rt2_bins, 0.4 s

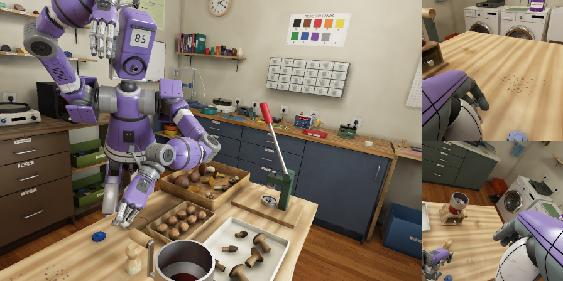R 478 -21 502, 0 0 -100, 100 0 0, 96, tips 15 -12 123, 21 106 124, 4 106 125, -13 107 122. L 622 6 65, -3 -53 -85, -100 5 0, 29, tips 16 -16 107, 16 -78 108, 6 -44 74, -10 -40 66. Camera 1261 91 494, -93 25 -28, 23 97 10

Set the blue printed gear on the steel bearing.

0 128 128 128 128 128 128 0 128 128 128 128 128 128 128 128 128 128 128 128 129 123 117 128 128 117 177 128 128 128 128 128 128 128 128 128 128 128 128
